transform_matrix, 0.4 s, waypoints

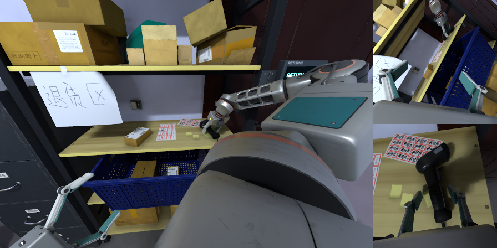R 299 -780 31, 36 -38 -85, -73 -69 0, 80. L 424 -175 76, 14 -99 -1, -34 -4 -94, 144. Camera 93 -80 433, 43 -78 -45, -88 -48 0
right matrix: 0.584 -0.726 0.363 0.299 -0.617 -0.687 -0.384 -0.780 0.528 0.000 -0.849 0.031; gripper: 0.080
left matrix: -0.931 -0.339 0.136 0.424 -0.130 -0.041 -0.991 -0.175 0.341 -0.940 -0.006 0.076; gripper: 0.144

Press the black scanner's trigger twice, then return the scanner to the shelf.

right matrix: 0.583 -0.726 0.364 0.289 -0.616 -0.687 -0.384 -0.763 0.529 0.000 -0.849 0.067; gripper: 0.090
left matrix: -0.931 -0.338 0.136 0.424 -0.129 -0.043 -0.991 -0.174 0.340 -0.940 -0.004 0.076
